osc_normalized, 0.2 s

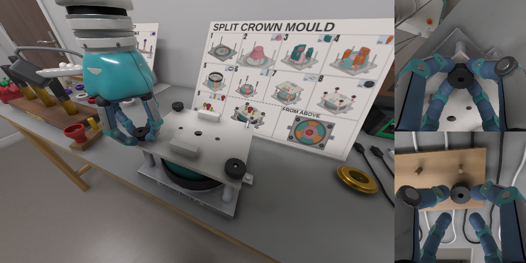R 37 -831 58, -1 0 -100, -94 -34 1, 35, tips 0 -24 123, 24 0 123, 0 24 123, -24 0 123. L 343 100 105, 0 0 -100, 42 91 0, 22, tips 0 18 122, 17 0 123, 0 -17 123, -18 0 123. Base. Head 0 38. Camera 162 0 250, 79 0 -62, 0 -100 0

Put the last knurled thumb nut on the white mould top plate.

[0.009, -0.013, -0.082, 0.000, 0.000, 0.000, 0.45, 0.000, 0.000, 0.000, 0.000, 0.000, 0.000, 0.000, 0.000, 0.000, 0.000, 0.000, 0.000, 0.000, 0.000, 0.000, 0.000, 0.000, 0.000, 0.88, 0.000, 0.000, 0.000, 0.000, 0.000, 0.000, 0.000, 0.000, 0.000, 0.000, 0.000, 0.000, 0.000, 0.000, 0.000, 0.000, 0.000]
